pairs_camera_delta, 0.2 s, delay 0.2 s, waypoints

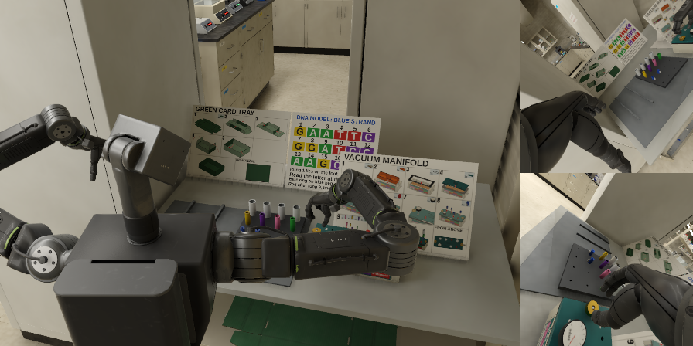R 175 143 1394, -2 84 55, -74 -39 56, 32, tips 13 17 104, 20 61 105, 5 61 105, -8 33 55, -18 33 50. L -419 -11 1261, 4 86 50, -46 46 -76, 81, tips 13 10 103, 18 -89 104, 3 -90 105, -11 -90 102, -24 -88 86. Base. Camera 1780, -4 -86 -50

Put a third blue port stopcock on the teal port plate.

R: position x=-92 y=-1 z=+53 rotation rx=-1.6 ry=+2.4 rz=-0.6 grip=-1 thumb thumb_x=+1 thumb_y=-1 thumb_z=+1 index index_x=+0 index_y=+0 index_z=+0 middle middle_x=+0 middle_y=-1 middle_z=+0 ring ring_x=+0 ring_y=+0 ring_z=+0 little little_x=+0 little_y=-1 little_z=+0 | L: position x=+1 y=+0 z=+0 rotation rx=+0.1 ry=-0.4 rz=-0.5 | base forward=+0 left=+0 turn_left=+0.0
